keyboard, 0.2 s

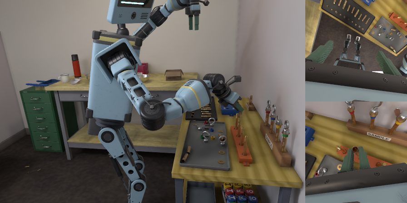R 384 390 999, 65 72 24, 34 -1 -94, 14. L 239 21 1393, 1 100 0, 10 0 -99, 110. Base. Camera 558, -2 31 95, 100 6 0

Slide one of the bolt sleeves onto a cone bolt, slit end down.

R> a1 f9 s1 x6
